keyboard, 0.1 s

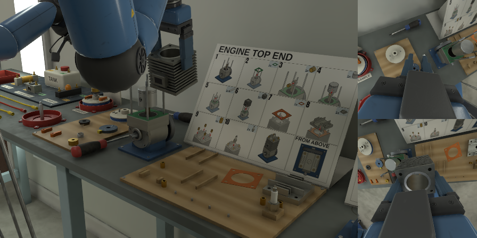R -18 155 901, 6 97 25, 76 12 -64, 80. L -199 225 1155, 65 74 15, 23 0 -97, 24. Base. Camera 415, 0 31 95, 100 0 0

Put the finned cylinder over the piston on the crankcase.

R> a12 r9 w20 x10
